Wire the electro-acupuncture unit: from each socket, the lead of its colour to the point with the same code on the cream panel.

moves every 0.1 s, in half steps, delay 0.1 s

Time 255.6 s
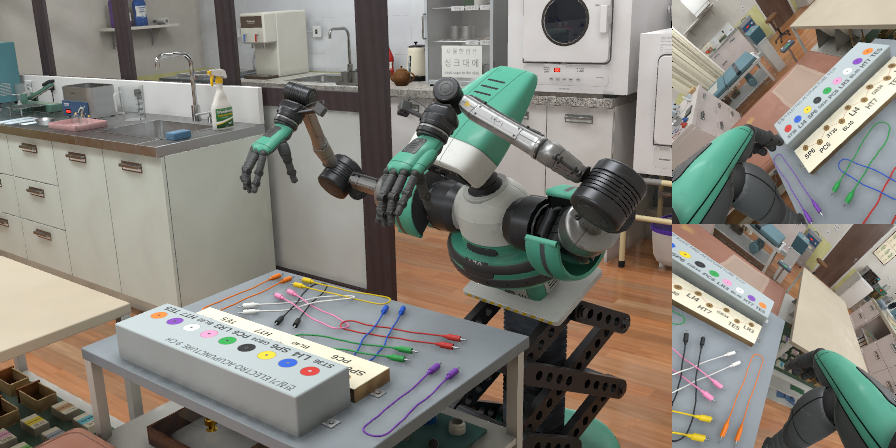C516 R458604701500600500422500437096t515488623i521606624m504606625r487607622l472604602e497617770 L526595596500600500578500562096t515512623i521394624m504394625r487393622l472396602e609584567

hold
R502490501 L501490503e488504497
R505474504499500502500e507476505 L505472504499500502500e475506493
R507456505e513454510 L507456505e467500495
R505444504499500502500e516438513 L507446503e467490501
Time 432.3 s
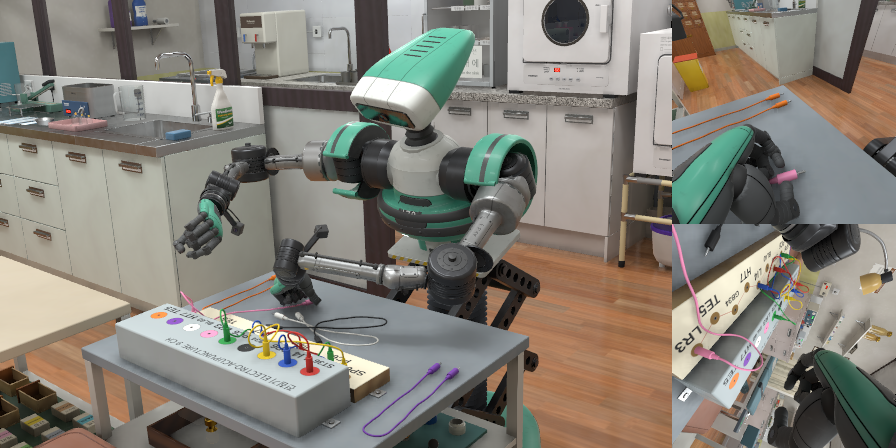C516 R415623635429543444563500422012t517528606i518566607m507543574r490540566l478539559e438604764 L477665667542585532560501420008t517470606i518437608m507456575r490460566l478461559e549632611

L500514500
L500508500
L500506500
hold
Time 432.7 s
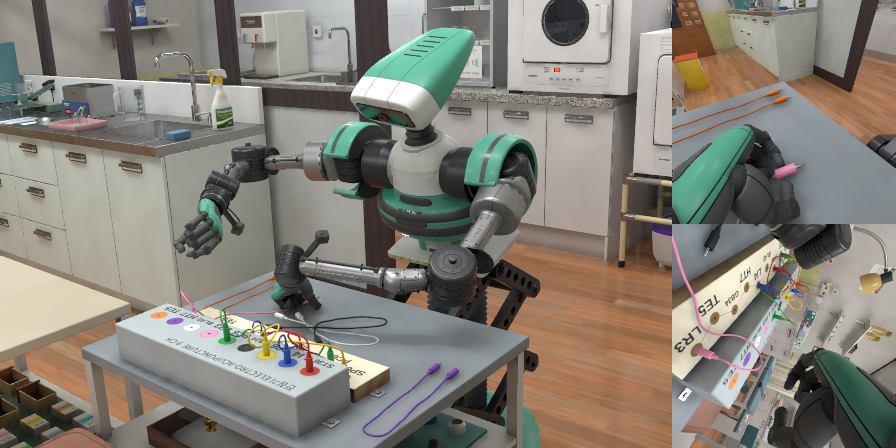C516 R415623635429543444563500422012t517528606i518566607m507543574r490540566l478539559e438604764 L477668667542585532560501420008t518470606i518437608m507456575r490460566l478461559e550634611

L502506501i499499500
hold
Lt499497500i500502500
Lt499495501i500504501
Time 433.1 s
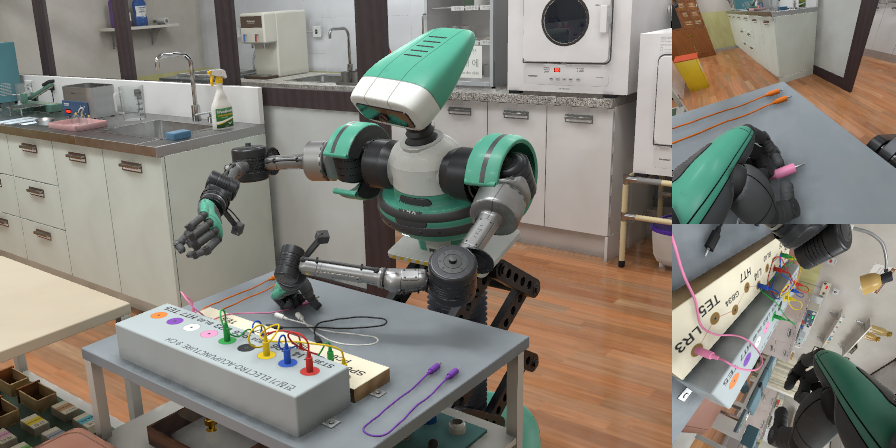C516 R415623635429543444563500422012t517528606i518566607m507543574r490540566l478539559e438604764 L477668668542585532560501420008t518470606i518437607m507456575r490460566l478461559e550634611

hold
Li500504501
Lt499498500i500505500
Lt499500500i500501500
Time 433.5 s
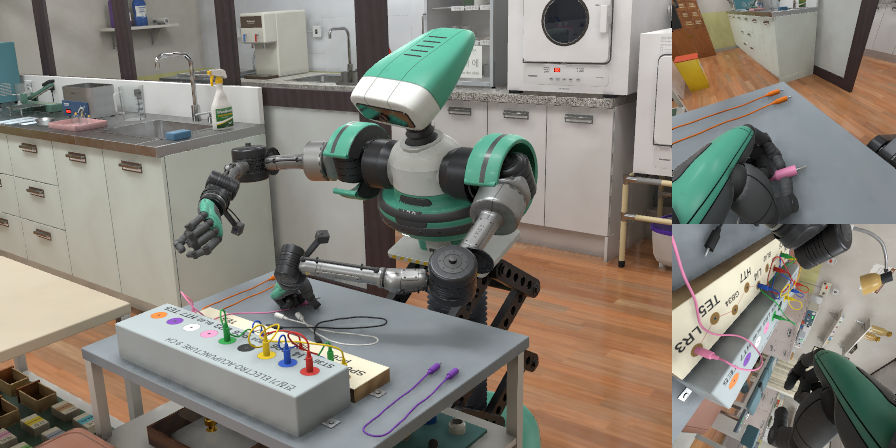C516 R415623635429543444563500422012t517528606i518566607m507543574r490540566l478539559e438604764 L477668668542585532560501420002t518465607i518441608m507456575r490460566l478461559e550634611

Lt500497498i501505498m500500499r500500499l500500499
Lt500491495i502510495m500500497r500500497l501500497
Lt501487493i503513493
Lm500500497r500500497
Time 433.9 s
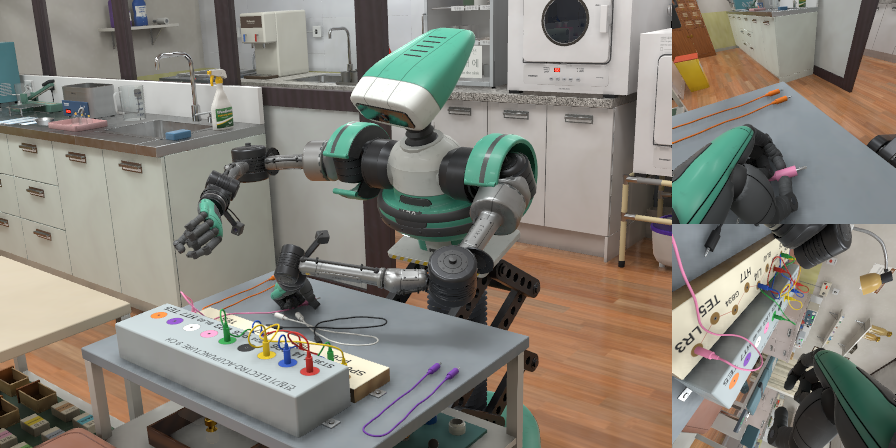C516 R415623635429543444563500422012t517528606i518566607m507543574r490540566l478539559e438604764 L477668668542585532560501420000t518465605i519443607m507456573r490460564l479461558e550634611

Li503512494m500500497r500500497l501500498
L501504498m500500497l501500498
L501500498t501487494m500500497r500500497l500500498
L501490498t501487493m500500497r500500497l500500498
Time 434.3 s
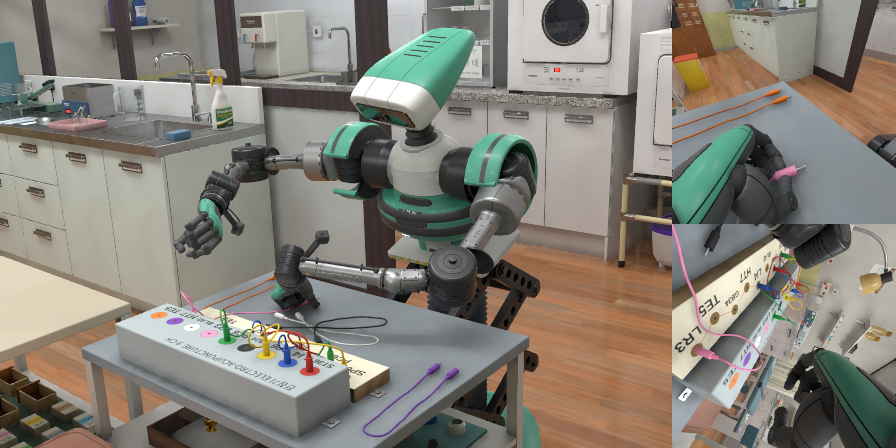C516 R415623635429543444563500422012t517528606i518566607m507543574r490540566l478539559e438604764 L477668668542585532560501420000t519464606i519444607m507456569r490460561l479461555e550634611

L501478498
L500466500t500491495i502510495m500500497r500499497l500499498
L502464501t500495497i501506497m500500497l500499498
L502468501m500500497
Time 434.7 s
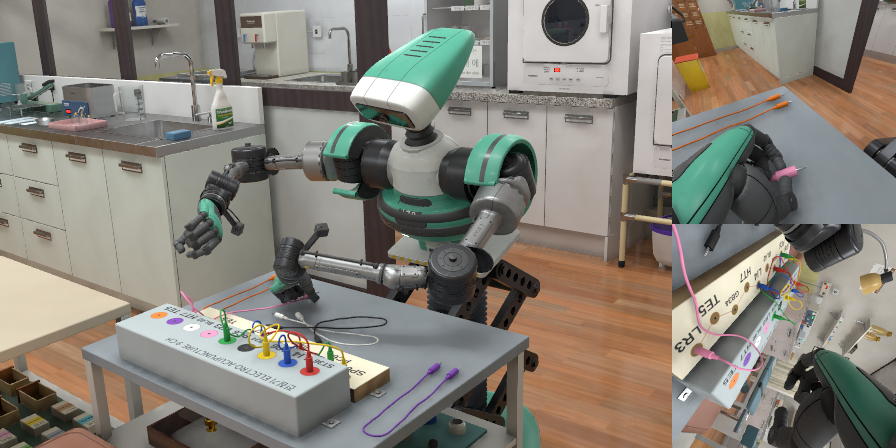C516 R415623635429543444563500422012t517528606i518566607m507543574r490540566l478539559e438604764 L477663667542585532560501420000t518464606i519444607m507456566r491460558l479460553e550632611

L500476500t500494497m500499498r499499499l500499499
hold
hold
Lr500498499l500499499
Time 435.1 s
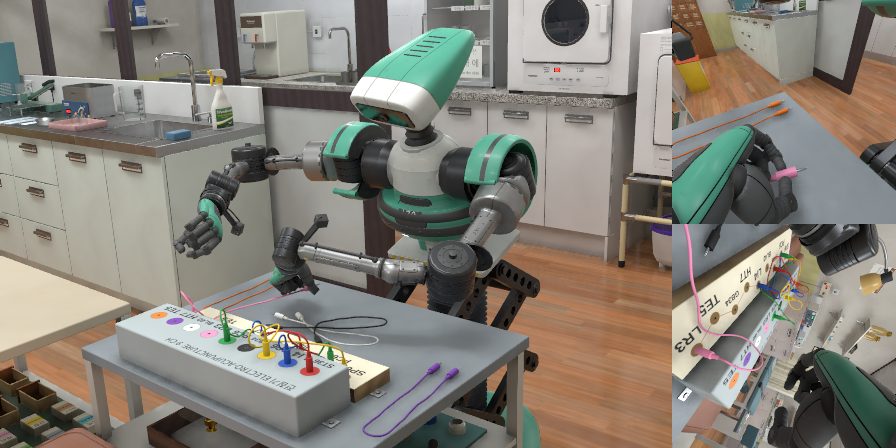C516 R415623635429543444563500422012t517528606i518566607m507543574r490540566l478539559e438604764 L477659667542585532560501420001t518465606i519444608m507455563r490459557l478459551e549631610

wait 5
L499500502
hold
hold
hold
L500484496496498505500
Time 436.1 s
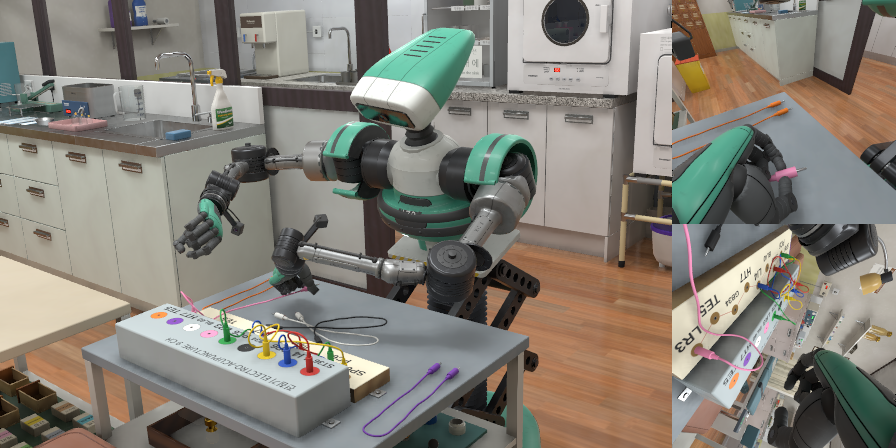C516 R415623635429543444563500422012t517528606i518566607m507543574r490540566l478539559e438604764 L477659668542585532560501420001t518465606i519444608m507455563r490457556l478458551e549631610

L497468488490498513500
L489446476483496523500e511464474
L484430462477496534500e514452467
L477424448473494538500
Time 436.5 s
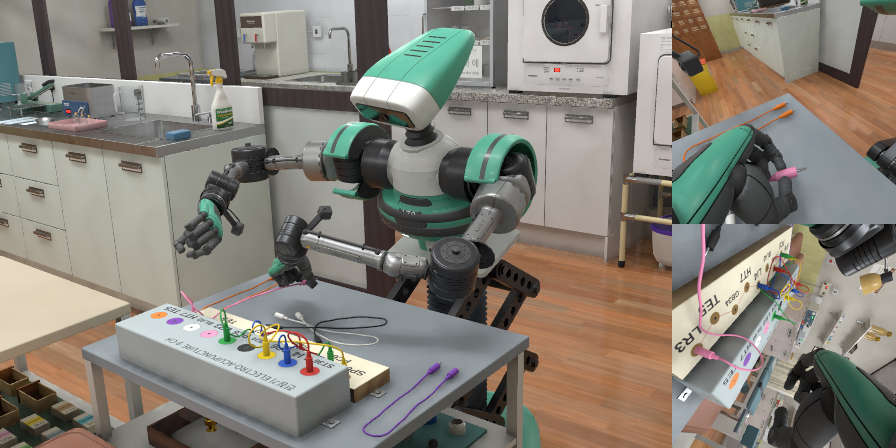C516 R415623635429543444563500422012t517528606i518566607m507543574r490540566l478539559e438604764 L475653665533591526561501421001t518465606i519444608m507455563r490457556l478458551e550627607

L472428440470494539500
L467434431469494541500
L463444425469494541500
L457454418470492539500
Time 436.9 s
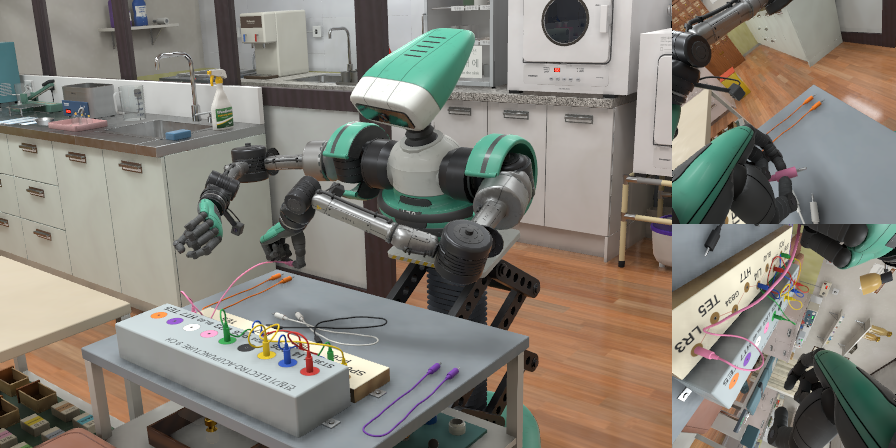C516 R415623635429543444563500422012t517528606i518566607m507543574r490540566l478539559e438604764 L468638651504600506564502423001t518465606i519444608m507455563r490457556l478458551e554617601

L455462413468492538500e522474485
L454470410465492540500t501492496i502508496e523480486
L452478409465492540500t501491496i502509496e523492488
L452488409466492538500t501489495i502510495e519504491
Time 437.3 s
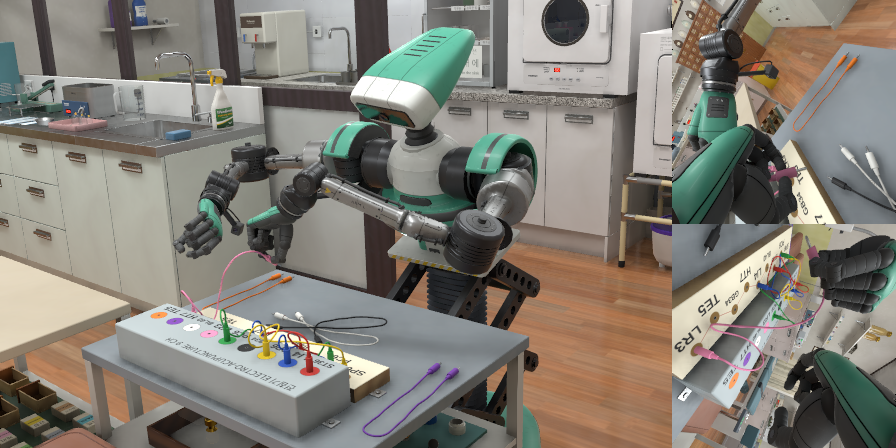C516 R415623635429543443563500422012t517528606i518566607m507543574r490540566l478539559e438604764 L457629632475595482567504426001t518465606i519444608m507455563r490457556l478458551e559612598

L450494409466492538500t501488494i501511494e518510493
L452502414465492540500t501486493i501512493e519516495
L453508418464492539500t501486492i502513492
L455514424464492537500
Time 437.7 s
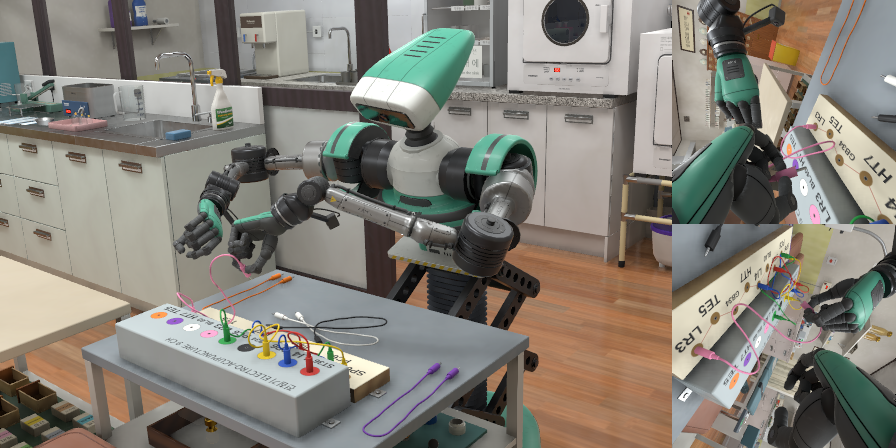C516 R415624635429543444563500422012t517528606i518566607m507543574r490540566l478539559e438604764 L445627612452577459570506429000t518465606i519444608m507455563r490457556l478458551e562613596

L458522432465492535500t502486492
L460532441469492532500
L465536450475494528500
L472536464483496519500
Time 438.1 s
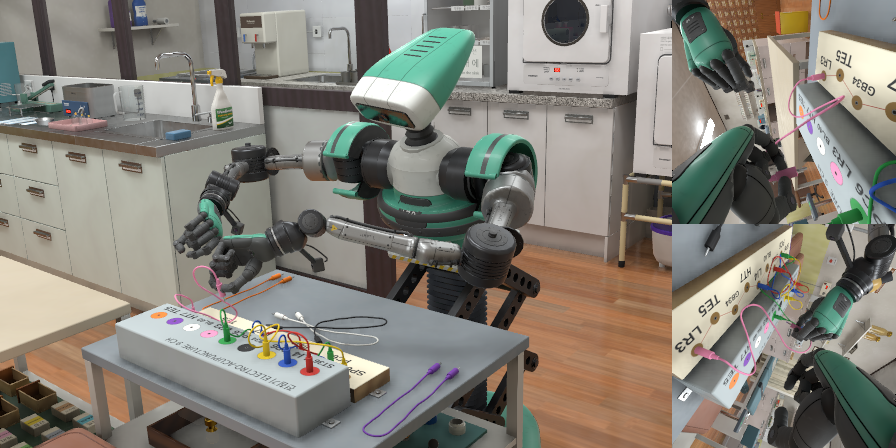C516 R415623635429543444563500422012t517528606i518566607m507543574r490540566l478539559e438604764 L435630596439550439573507432000t517465606i520444608m507455563r490457556l478458551e564620598

L482534477492498509500
L489524491t502488494i501511494
L496516498t502492496i501507496m500499499
Lt502494497i500506497
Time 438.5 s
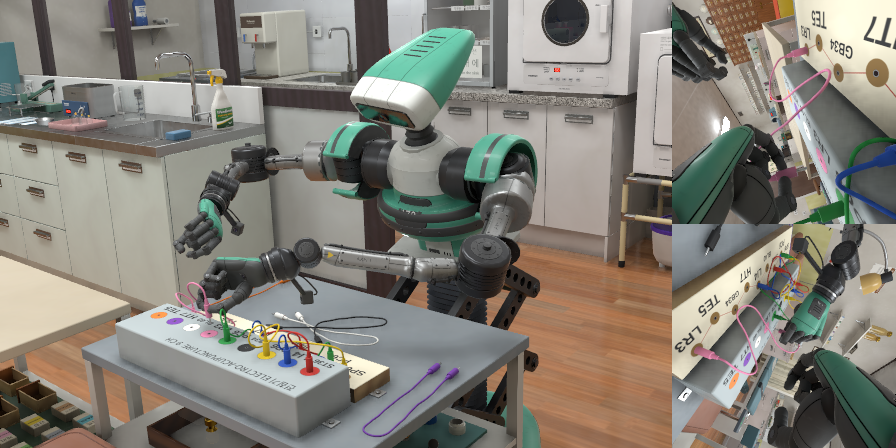C516 R415623635429543444563500422012t517528606i518566607m507543574r490540566l478539559e438604764 L431636590436540434574508433000t517465606i520444608m507455563r490457556l478458551e562625600

hold
hold
hold
L499504502499500502500
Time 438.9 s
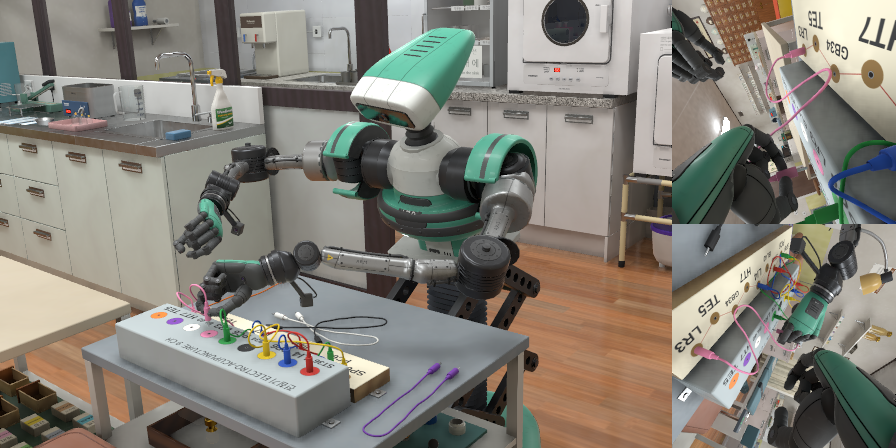C516 R415623635429543444563500422012t517528606i518566607m507543574r490540566l478539559e438604764 L430637590436540434574508433001t518465606i519444608m507454562r490457556l478458551e562626600

L498510504
L498514504501500503500
L499514502
L500514500
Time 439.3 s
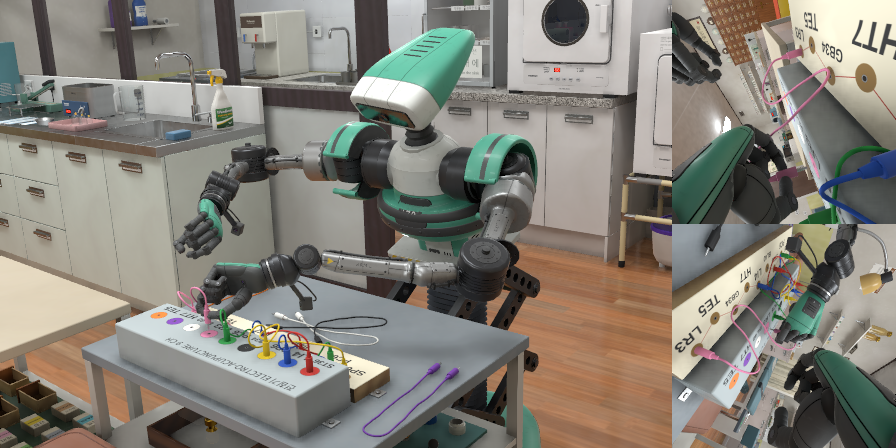C516 R415623635429543444563500422012t517528606i518566607m507543574r490540566l478539559e438604764 L430639590435539435573509433001t519465606i519444608m507454562r490457556l478458551e562628601

L500512500
L499510502
L499506502
L500504500
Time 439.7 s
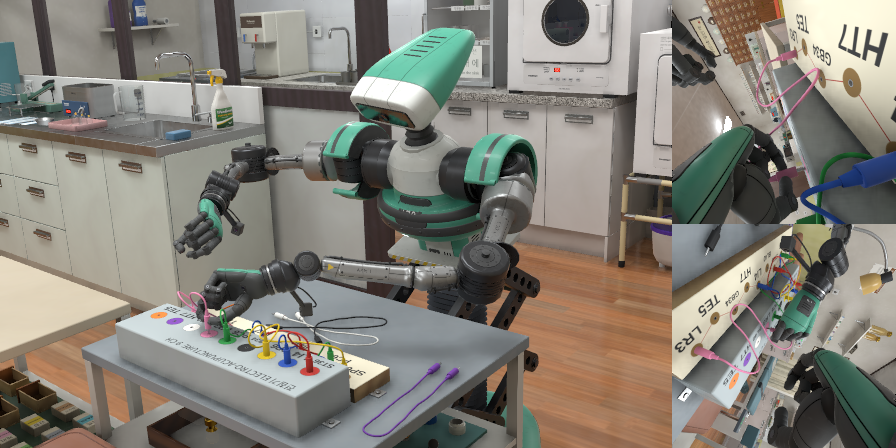C516 R415623635429543444563500422012t517528606i518566607m507543574r490540566l478539559e438604764 L430641590435539435573510433001t518465606i519444608m507454562r490457556l478458551e562629602

L500504500t501492496i501507496m500501501
Lt501490495i501508495
Lt502489494i502510494
Lt502485492i502513492l500500501
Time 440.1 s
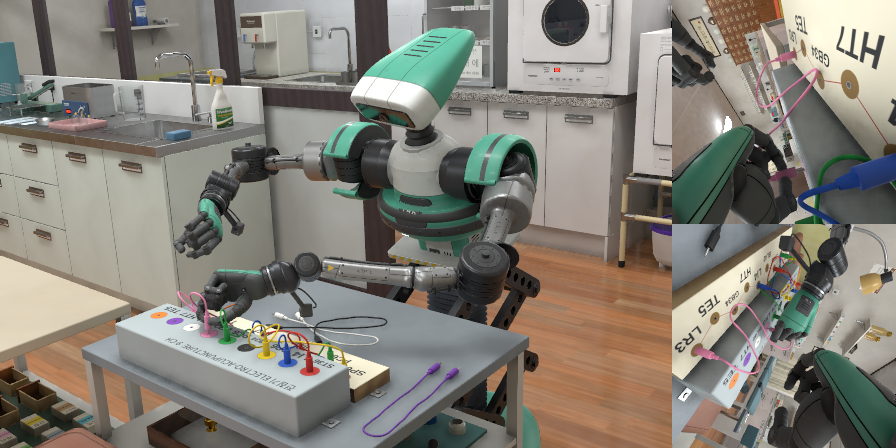C516 R415623635429543444563500422012t517528606i518566607m507543574r490540566l478539559e438604764 L430642590435539435573510433000t518465606i519444608m507455563r490457556l478458551e562629602

L503506499t503479487i503518487
L504512495t504478485i502520485
L504518495t505477485
L504524495i504520486l501500500
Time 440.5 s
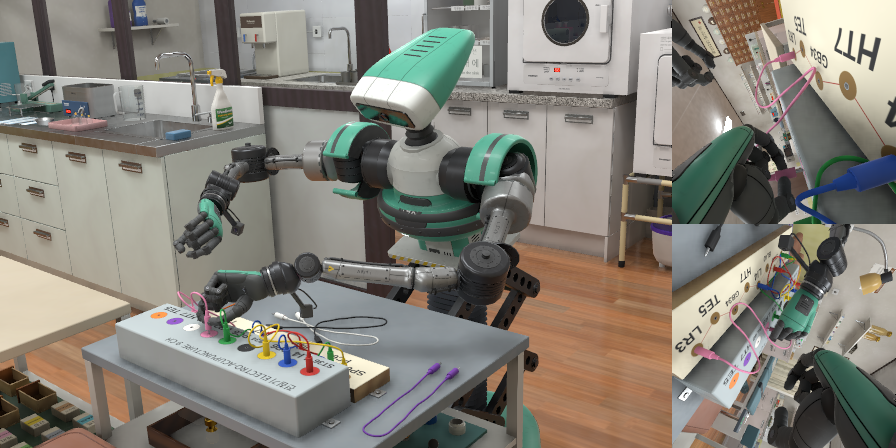C516 R415623635429543444563500422012t517528606i518566607m507543574r490540566l478539559e438604764 L430642590435538435573510433000t517464606i519444607m507455563r490457556l478458551e563629602

L503524497
L503530497
L502532494
L502532494t504479486i505521485
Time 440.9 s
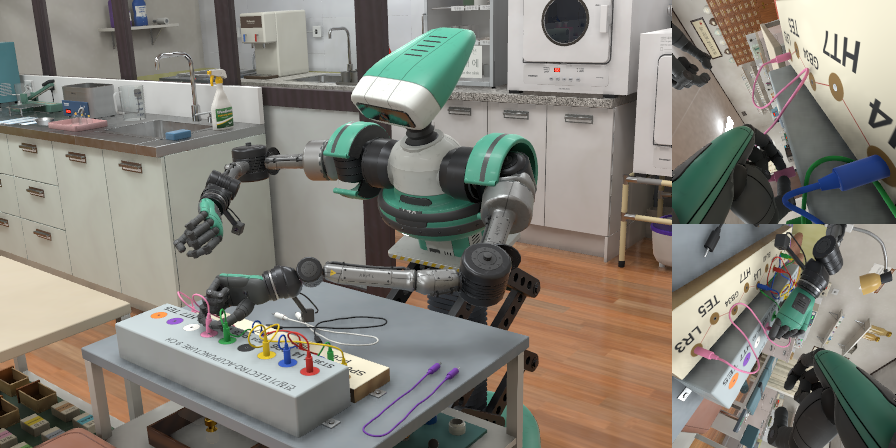C516 R415623635429543443563500422012t517528606i518566607m507543574r490540566l478539559e438604764 L431644590434537435573510433000t516464606i519443608m507455563r490457556l478458551e563631602

hold
L503518497
L502508496
L501500498
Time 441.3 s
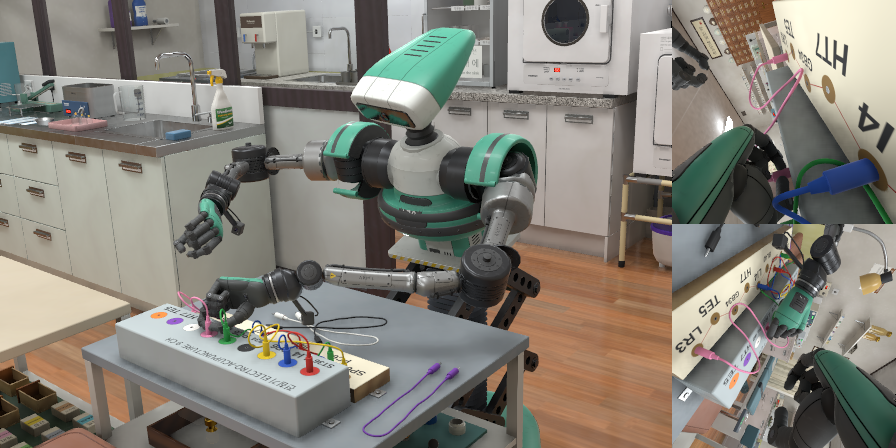C516 R415623635429543444563500422012t517528606i518566607m507543574r490540566l478539559e438604764 L431645590435538435573510433000t515463606i518443608m507455563r490457556l478458551e563631602

hold
hold
hold
Rt501502500i500499500 Lt502489494i502512493
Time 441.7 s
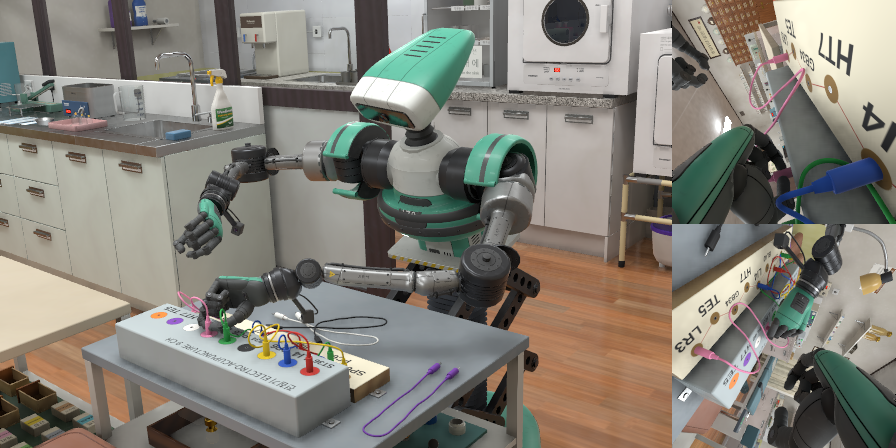C516 R415623635429543444563500422012t517528606i518566607m507543574r490540566l478539559e438604764 L431645590435539435573510433000t516463606i518443608m507455563r490457556l478458551e563631602

Rt501509497i501492497m500500498r500500498l501500499 Lt499500500i500501500
Rt500502499i500498499m499500500r500500499l501500500 Lt499501500i498500500
Rt501508497i501492497m500500498r500500498l501501499 L503504497t499502500i495499499
Rt500497502i499503502m500500501r500500501l500500501 Lt501502500i499499499
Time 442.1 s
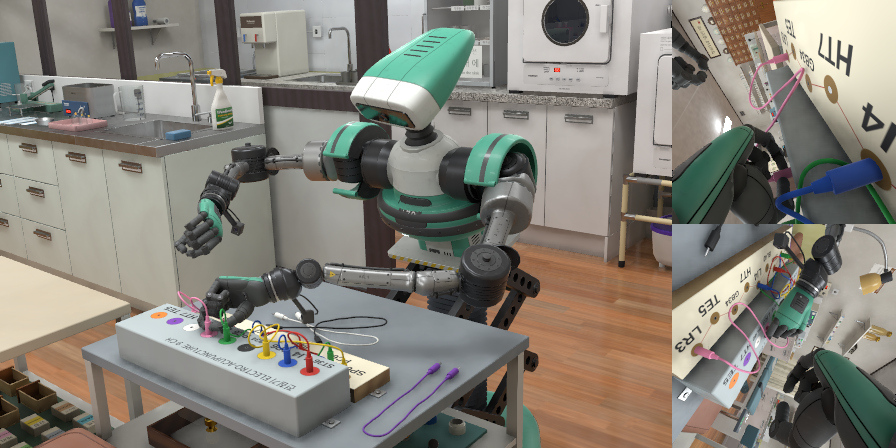C516 R415623635429543444563500422005t518533605i518561606m506543573r490540565l479539559e438604764 L431645590435539435573510433001t515465606i519442609m507455563r490457556l478458551e563631602

Lt501503500i499498499
Lt501507502i499492499m500501504r500502503l500502502
Lt501506501i498492499m500502507r500503504l500501503
Lt501504500m500502507r500502506l501502506
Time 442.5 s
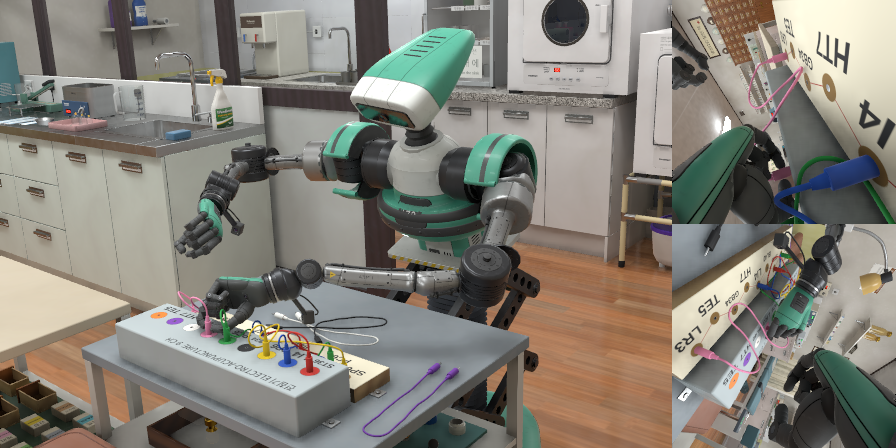C516 R415623635429543444563500422008t518531606i518564608m506543574r490540566l479539560e438604764 L431645590435539435573510433007t516468606i518436608m507456565r490458557l478459552e563631602

Lt501504500i500499500m499500506
Lt501504500i500502500m499499505l500500503
L503500499t501505501r500500502l500500502
L506496502t501505501r500500502l500500502
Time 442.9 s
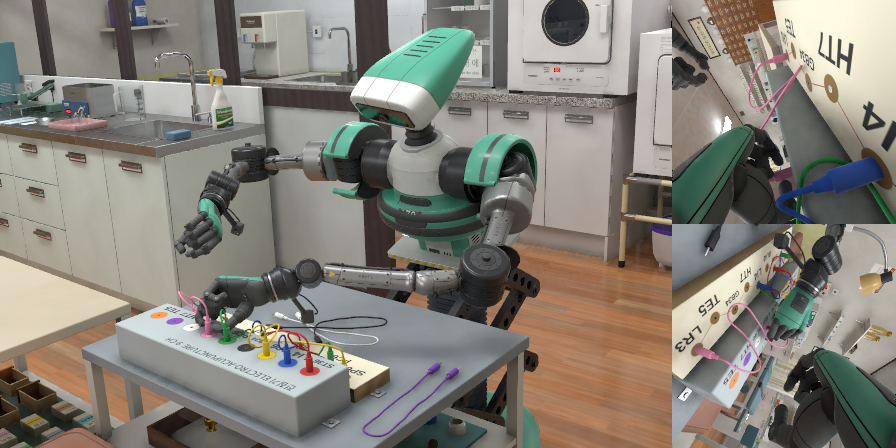C516 R415623635429543444563500422008t518530606i518564608m506543574r490540566l479539560e438604764 L430645590435539434573509433009t517469605i517434608m506457573r490459563l478460557e563631602

L509492504t501505502r500500502
R505498498501504498500 L518478510r500500502
R511498496504510495500 L526458516t500504501
R522498490508518486500 L542440514500506500500t499500500
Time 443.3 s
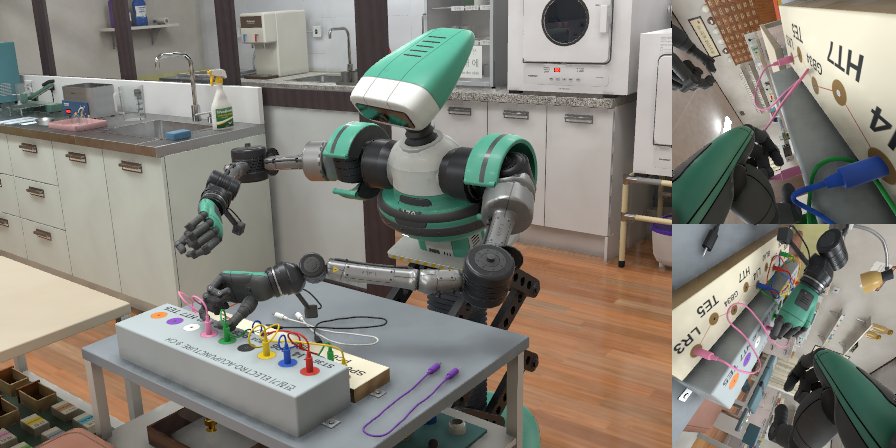C516 R415623635429544445561500421008t518530606i518564608m506543574r490540566l479539560e438604763 L433642591435539434574509433014t518474607i517434608m506457574r490460565l478460559e565631602

R532496486511528479500 L565428506499510497500t499498500
R543494482514536473500e482498436 L587434496498514495500
R549496478515540471500e481494422 L606450483497516492500
R553498477514540469500 L617468472497518492500t500499499
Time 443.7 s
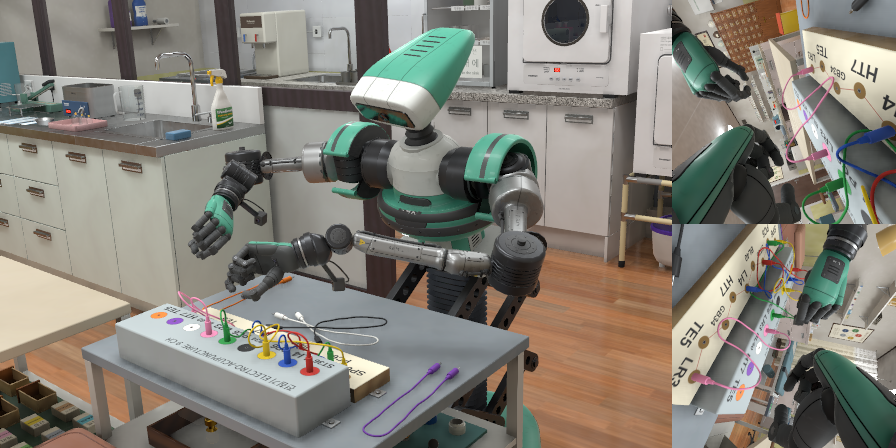C516 R422624632428560466543499410008t518530606i518564608m506543574r490540566l479539560e435605754 L448628592431539439568507427012t517473607i517434608m506457574r490460566l478460559e577623595

R555500478510540467500 L620484465499518493500
R558500477506542466500 L617494461498516495500
R561504476504542465500 L615500461498514495500
R562506477504540465500 L596502465500512496500
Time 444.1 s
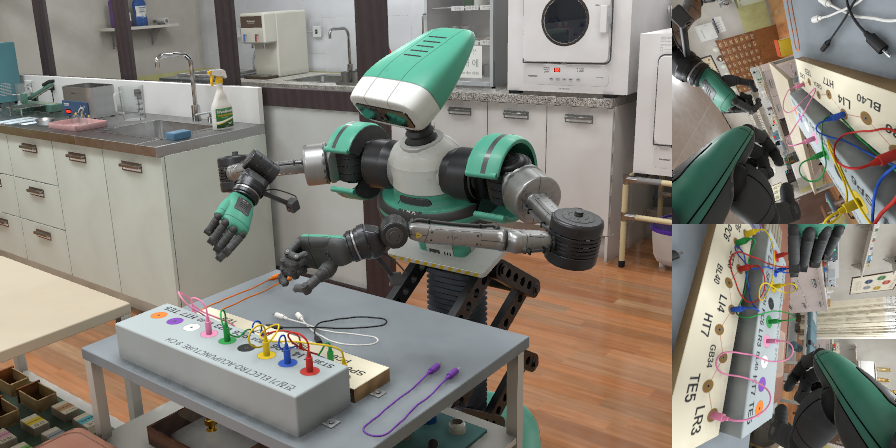C516 R435625628439579491513499401008t518530606i518564608m506543574r490540566l479539560e433604736 L473625585426541446559502420011t517472606i517434608m506457574r490460566l478460559e603611592

R562506477500540465500 L567502477500508496500
R560510478497540466500 L539502486
R559514480495540465500 L516502494501502498500
R559516480493540466500e515508450
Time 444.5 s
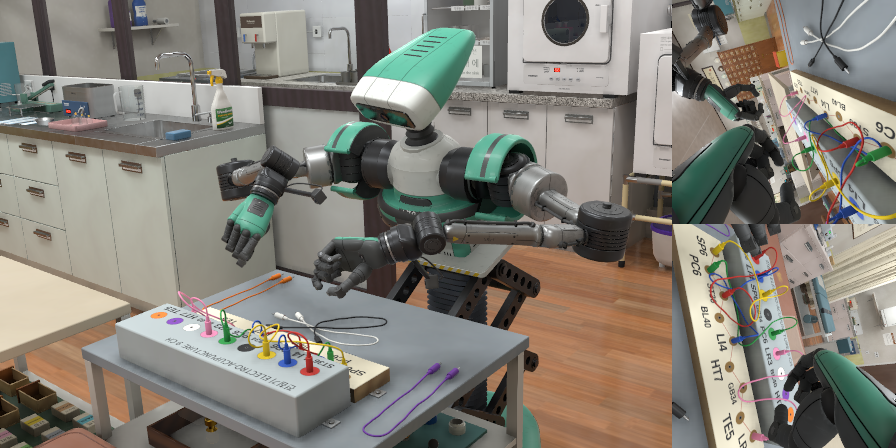C516 R451628623465593507480500402008t518530606i518564608m506543574r490540566l479539560e435606717 L486626580425543450555500417012t517472606i517434608m506457574r490460566l478460559e617609596

R559518480488540467500e514510458
R556522481486540468500
R555526483485540469500
R553526484482540471500
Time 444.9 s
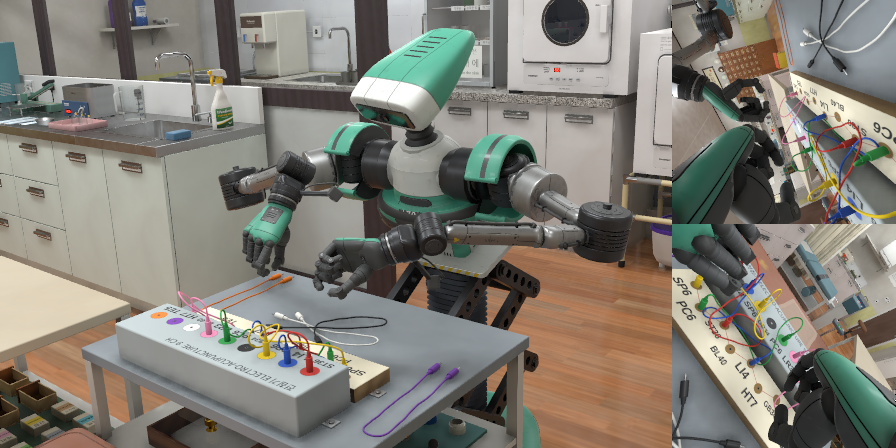C516 R462632620487599506455500411008t518530606i518564608m506543574r490540566l479539560e438608711 L486626580425543450555500417012t517472606i517434608m506457574r490460566l478460559e617610596

R551530487480540472500
R546534489477540473500
R543536490476540474500
R538540493475540476500
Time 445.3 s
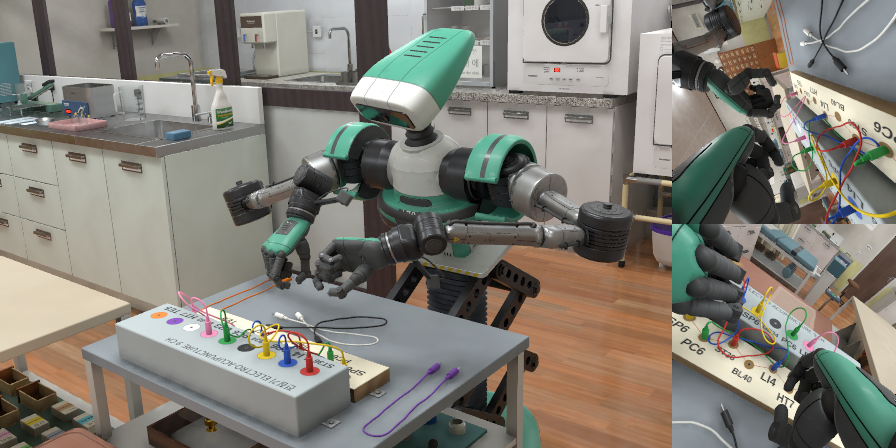C516 R474639616508599491430500428008t518530606i518564608m506543574r490540566l479539560e441616707 L486626580425543450555500417012t517472606i517434608m506457574r490460566l478460559e617610596

R535544494472540479500
R530550496471540481500e515546511
R524554500470540483500e515548515
R517554501471536485500e517548516
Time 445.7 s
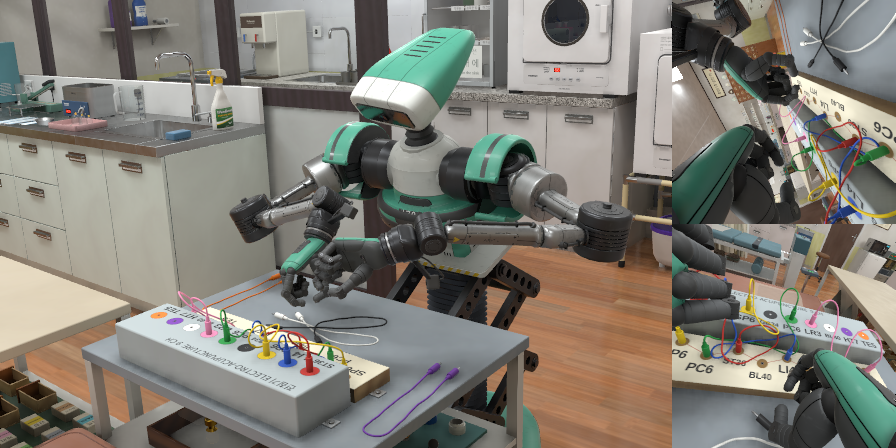C516 R481648614518593468412500452008t518530606i518564608m506543574r490540566l479539560e444626707 L486626580425543450555500417012t517472606i517434608m506457574r490460566l478460559e617610596

R513556501474532489500e517548516
R508544501481522494500
R506530502488512497500
R501516503
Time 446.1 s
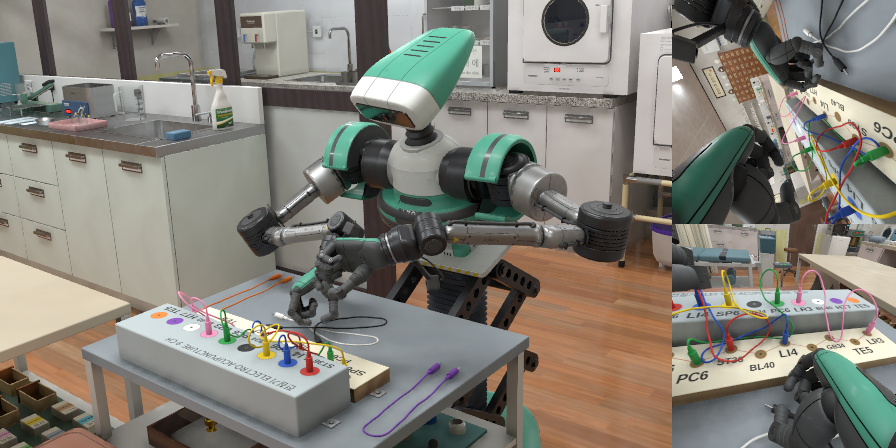C516 R484659614516584449404500471008t518530606i518564608m506543574r490540566l479539560e448636711 L486626580425543450555500417012t517472606i517434608m506457574r490460566l478460559e617610596

R499508502
hold
hold
hold
R500508500
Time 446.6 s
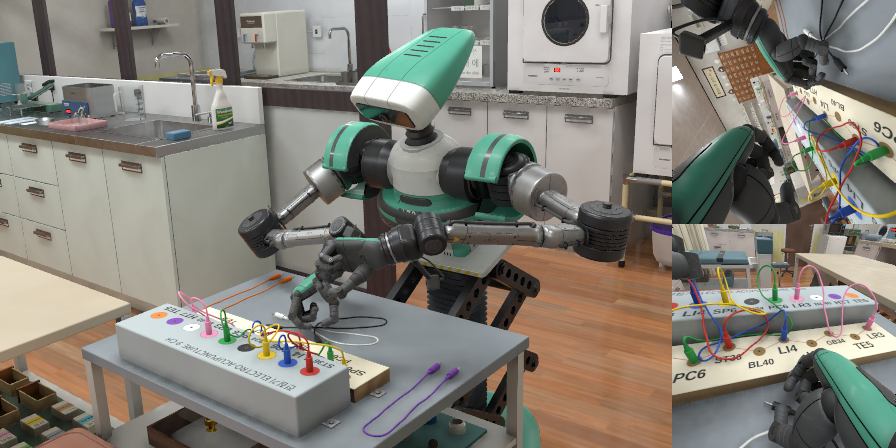C516 R484660614516584448404500472008t518530606i518564608m506543574r490540566l479539560e448637711 L486626580425543450555500417012t517472606i517434608m506457574r490460566l478460559e617610596

R500518500501502498500
R500528500
R502530501
R499528502
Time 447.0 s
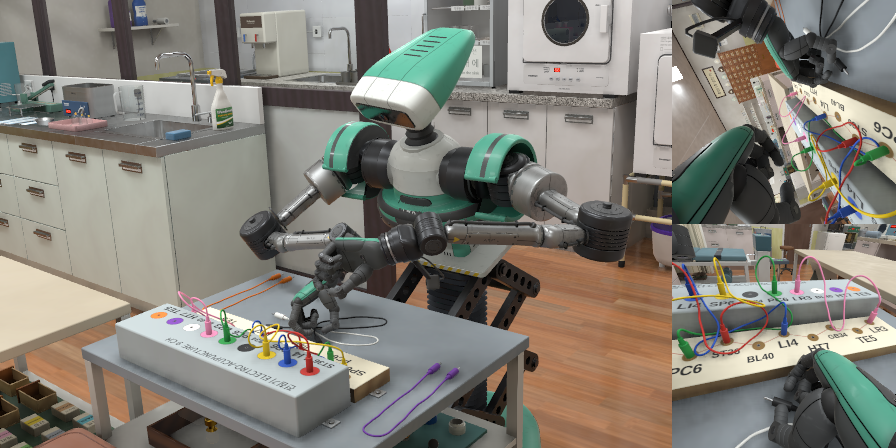C516 R484665614516584449404502472008t518530606i518564608m506543574r490540566l479539560e449638712 L486626580425543450555500417012t517472606i517434608m506457574r490460566l478460559e617610596

R499520502
R500514500
R500510500
Re499496497
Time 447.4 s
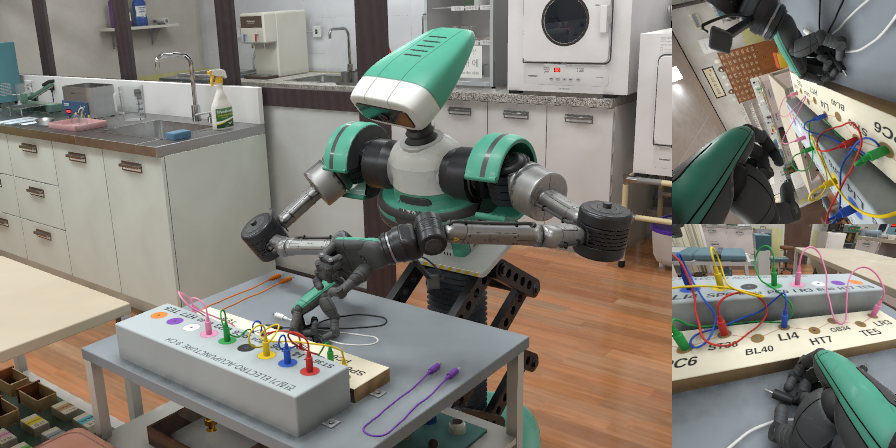C516 R484668614516584448404501472008t518530606i518564607m506543574r490540566l479539560e450640713 L486626580425543450555500417012t517472606i517434608m506457574r490460566l478460559e617609596

Rt499500500
Ri500500501
hold
Rt499502501i500498501
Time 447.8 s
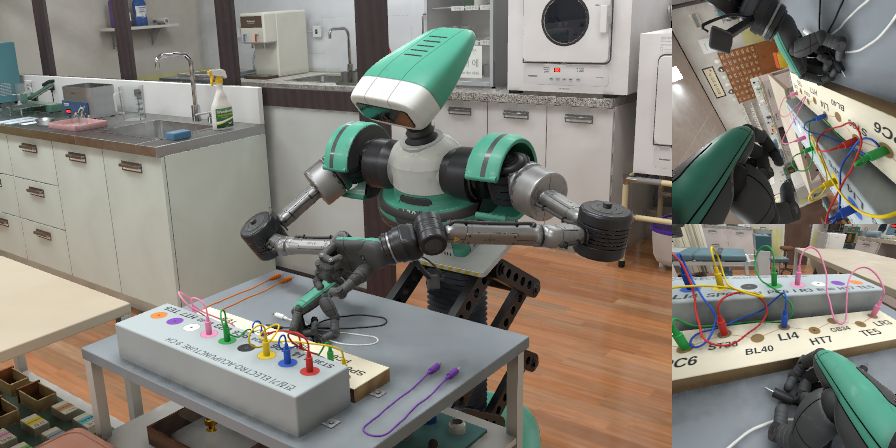C516 R484668614516584448404501472008t518531606i518564607m506543574r490540566l479539560e449639713 L486626580425543450555500417012t517472606i517434608m506457574r490460566l478460559e617609596

Rt499505501i500496501
Rt499505500
Ri500495500
Ri500495500
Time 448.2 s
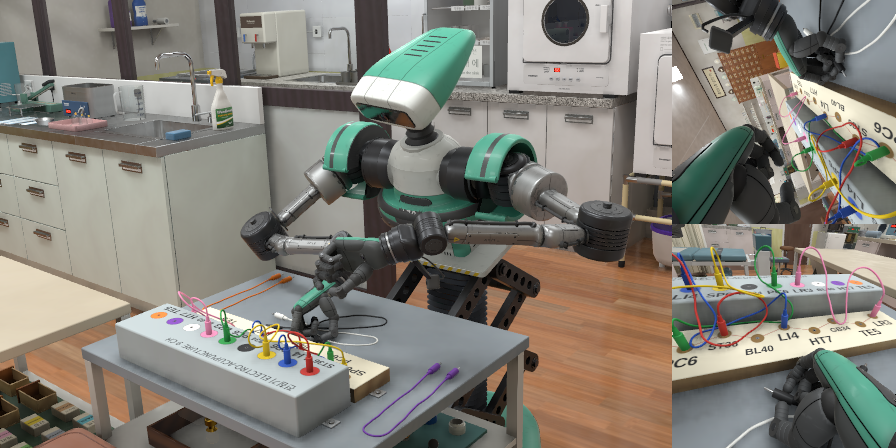C516 R484668614516584448404501472003t518534606i518560608m506543574r490540566l479539560e449639713 L486626580425543450555500417012t517472606i517434608m506457574r490460566l478460559e617610596

Rt499500500i500500501
Rt500503498i501496498m500500499r500500499l500500499
Rt500509495i502491495m500500497r500500497l501500497
Rt501513493i503487493
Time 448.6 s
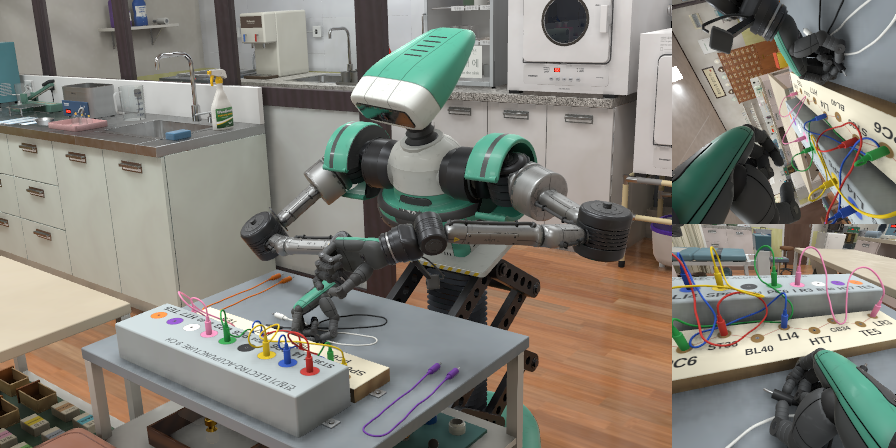C516 R484668614516584448404501472001t518535606i519558607m506543573r490540566l478539559e449639713 L486626580425543450555500417012t517472606i517434608m506457574r490460566l478460559e617610596

Rm500500497r500500497l501501497
Rm500500497r500500497l501501497
Rm500500497r500500497
R502502501t501512494m500500497r500500497l500500498
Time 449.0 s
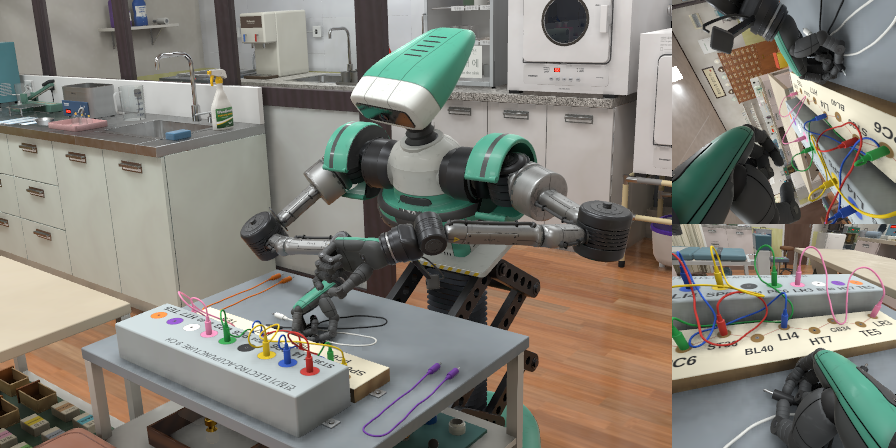C516 R483668614516584449404501472000t518536605i519557606m507543569r490540562l479540555e449639713 L486626580425543450555500417012t517472606i517434608m506457574r490460566l478460559e617610596

R502492501i502488494m500500497r500500497l500500498
R502480501
R502466501t501511495i501489494m500500497r500501497l500501498
R502462501t501507497i497493497m500500497
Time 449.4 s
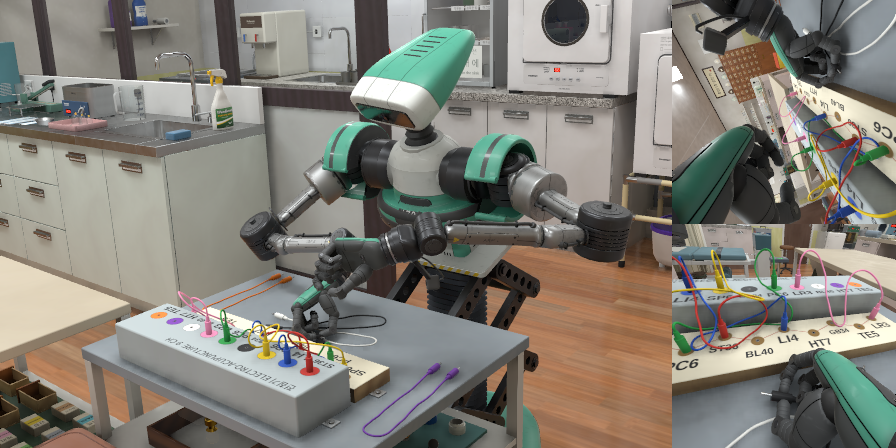C516 R484666614516584449404501472000t517536606i524556607m507543566r490540559l479540553e449639713 L486626580425543450555500417012t517472606i517434608m506457574r490460566l478460559e617610596

R500468500t501505498i496495498r500501498
R500478500m500501498r500501499l500501499
R500488500i500494497
Rm500501499r500501499
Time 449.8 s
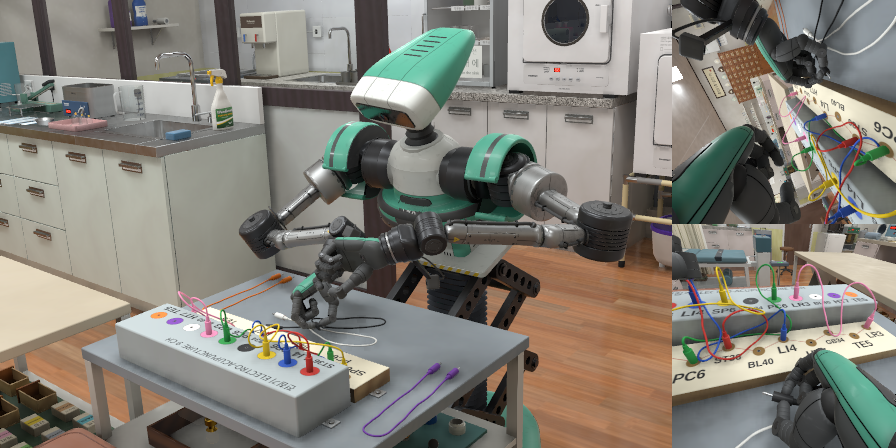C516 R484660614516584449404501472000t517535606i519557608m507544563r490542557l478541551e449638711 L486626580425543450555500417012t517472606i517434608m506457574r490460566l478460559e617609596

hold
hold
R499486502500498500500
R499468506500496500500e489482500
R498440510500490500500e482472501
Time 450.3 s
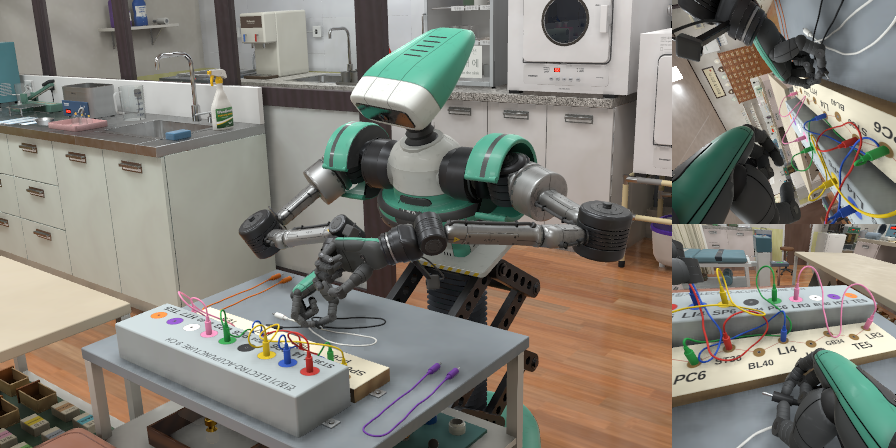C516 R484658614516584449404501472000t517535606i519557608m507545562r490542556l478542551e448637711 L486626580425543450555500417012t517472606i517434608m506457574r490460566l478460559e617610596

R499416513500486500500e478466501
R497394516500482500500e476458500
R498380521500476500500e475452502
R499376523500470500500t500506497i501493496r499501499e476450505
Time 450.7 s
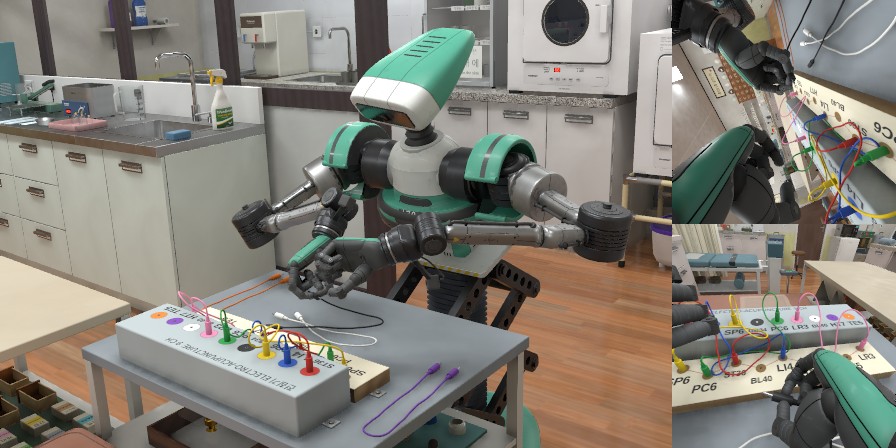C516 R483642617521584450407501463000t517535606i519557608m507545562r490542556l478542551e444630711 L486626580425543450555500417012t517472606i517434608m506457574r490460566l478460559e617610596

R500378524500468500500e481448505
R504376526501464498500t501508496i502492495e483448504
R506376527500460500500t500506497i501494496
R506378527500458500500t501507496i501493496
